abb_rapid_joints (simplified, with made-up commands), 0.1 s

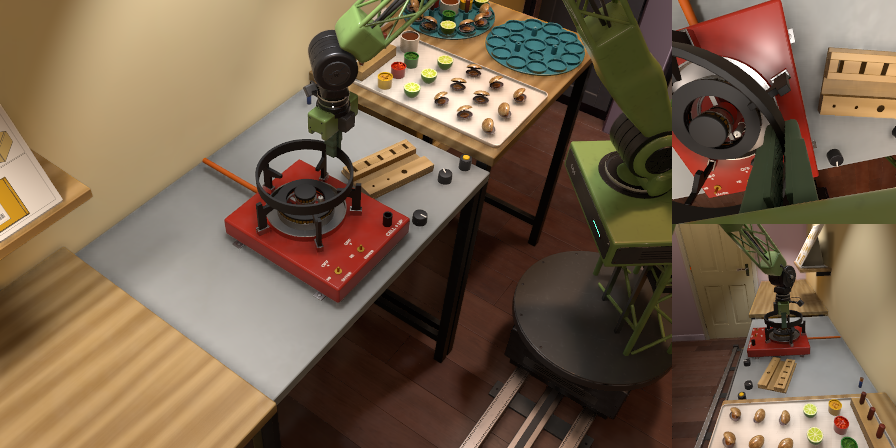R joints -6 30 105 -1 46 47, 793 74 969, -1 -1 -100, -65 -76 2, 6. Torso joints 545. Base. Camera 847 1260 1998, -3 -69 -72, -100 5 0
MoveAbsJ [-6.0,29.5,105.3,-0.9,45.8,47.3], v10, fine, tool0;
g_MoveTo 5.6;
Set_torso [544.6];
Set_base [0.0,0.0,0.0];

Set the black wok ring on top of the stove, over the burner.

MoveAbsJ [-5.8,29.3,105.7,-0.1,45.0,46.5], v40, fine, tool0;
g_MoveTo 0.0;
